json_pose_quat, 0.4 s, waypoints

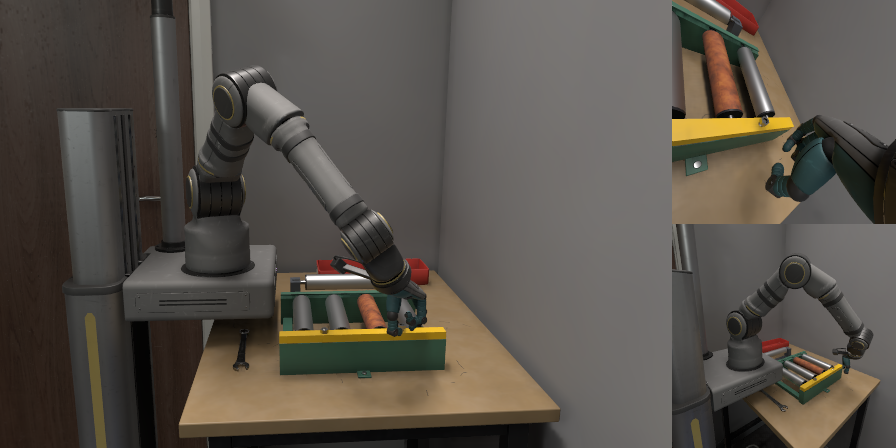R 403 -252 93, 0 0 -100, 83 56 0, 10, tips 14 23 91, 15 55 91, 6 36 62. Base. Camera 207 -1098 465, 9 97 -21, 100 -9 1
{"arm": {"position": [0.403, -0.252, 0.093], "rotation": [0.001, 0.468, 0.884, 0.000], "gripper": 0.010, "thumb": [0.014, 0.023, 0.091], "index": [0.015, 0.055, 0.091], "middle": [0.006, 0.036, 0.062]}, "base": [0.000, 0.000, 0.000]}

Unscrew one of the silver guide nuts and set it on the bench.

{"arm": {"position": [0.405, -0.229, 0.097], "rotation": [0.002, 0.695, 0.719, 0.000], "gripper": 0.014, "thumb": [0.014, 0.020, 0.090], "index": [0.015, 0.058, 0.091], "middle": [0.006, 0.036, 0.063]}}
